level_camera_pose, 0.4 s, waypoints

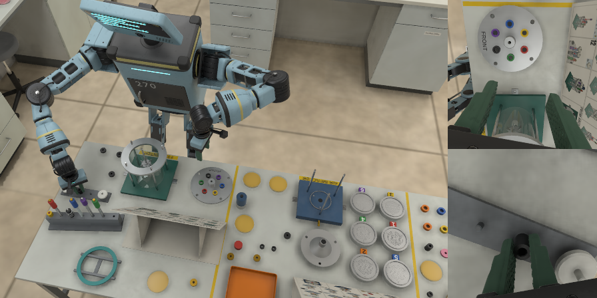R -662 1511 863, 0 100 0, -90 0 -43, 17. L -82 1223 876, -1 100 0, -40 -1 -92, 56. Base. Camera 1539, 0 81 59, 100 0 0
R335878466500600500410500457017 L480806469499600500460499408056 B500500500

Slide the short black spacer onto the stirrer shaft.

R337865466500600500410500457000
